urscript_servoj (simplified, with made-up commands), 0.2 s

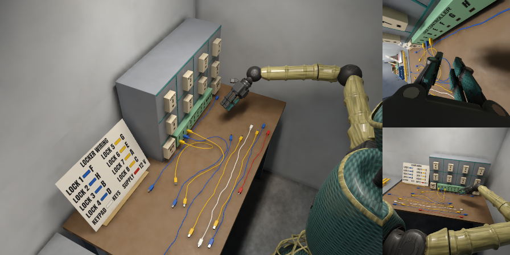R joints 112 73 61 97 -43 -48 31, 783 -408 141, 36 68 -64, -31 -56 -77, 27. Torso joints 550. Base. Camera 295 818 1265, 36 -61 -71, -86 -51 0
servoj([1.9625, 1.2730, 1.0701, 1.6935, -0.7426, -0.8378, 0.5467])
rq_move(194)
set_torso([0.550])
set_base([0.000, 0.000, 0.0000])

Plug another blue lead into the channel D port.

servoj([2.0560, 1.2699, 0.9985, 1.6966, -0.9244, -0.8651, 0.7640])
set_torso([0.547])
